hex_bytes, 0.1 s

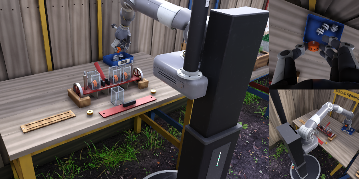R -89 578 1692, -21 94 28, 63 -9 77, 33, tips 0 -31 175, 30 33 178, 0 25 179, -30 32 178. Base. Camera 719, 2 47 88, 100 -4 0

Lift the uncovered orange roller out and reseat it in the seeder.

7A77087728447DC755DFF800800800800800800800800800800800800800800800
